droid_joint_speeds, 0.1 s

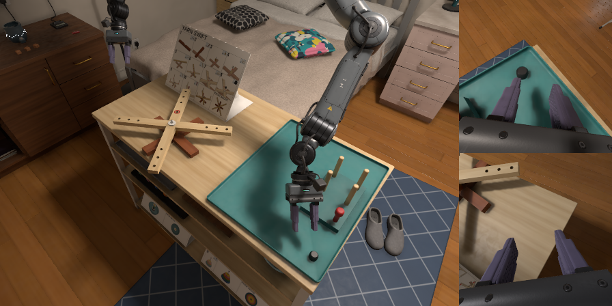R joints 38 88 -85 117 -11 -6 -116, 386 -362 186, 49 37 -79, 60 -80 0, 56. L joints 23 62 -59 68 -8 -34 -72, 507 648 87, 52 48 -71, 68 -73 0, 44. Torso joints 590. Base. Camera 948 739 825, -52 -44 -74, -64 76 0

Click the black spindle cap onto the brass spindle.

[0.00, 0.00, 0.00, 0.00, 0.00, 0.00, 0.00, 0.40, 0.11, -0.13, 0.00, -0.54, -0.01, 0.39, -0.13, 0.53, 0.000, 0.000, 0.000, 0.00]
